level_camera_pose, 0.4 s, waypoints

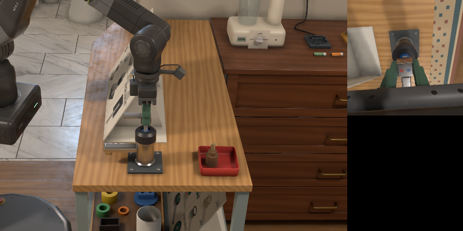R -35 871 1330, 0 100 0, 8 0 -100, 27. Base. Camera 1031, 3 54 84, 100 -5 0
R491718583500600500508500400027 B500500500

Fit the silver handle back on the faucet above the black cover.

R491719583500600500508500400000 B500499500
